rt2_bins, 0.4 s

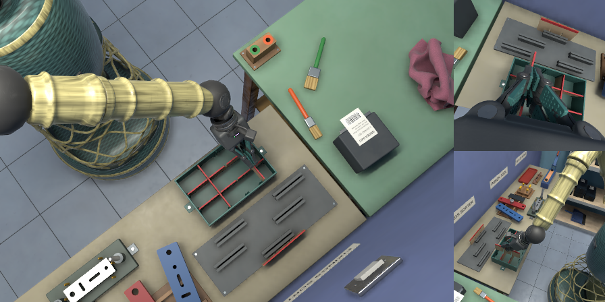R 701 156 134, 59 -9 -80, -15 -99 0, 2. Camera 813 -39 1343, -13 14 -98, 75 67 -1

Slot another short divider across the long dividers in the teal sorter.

0 127 127 124 130 130 124 255
